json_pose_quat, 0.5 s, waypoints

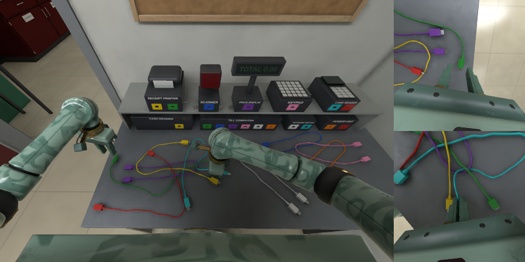R 362 -61 44, 2 8 -100, 99 -13 1, 4. L 420 356 91, -13 2 -99, 21 98 0, 33. Base. Head 0 53. Camera 120 0 628, 60 0 -80, 0 -100 0
{"right": {"position": [0.362, -0.061, 0.044], "rotation": [0.026, -0.752, -0.657, -0.034], "gripper": 0.004}, "left": {"position": [0.420, 0.356, 0.091], "rotation": [0.064, -0.106, -0.992, -0.005], "gripper": 0.033}, "base": [0.000, 0.000, 0.000], "head": [0.001, 0.926]}

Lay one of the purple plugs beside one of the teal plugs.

{"right": {"position": [0.381, -0.073, 0.026], "rotation": [0.029, -0.644, -0.764, -0.030], "gripper": 0.020}, "left": {"position": [0.420, 0.357, 0.091]}}
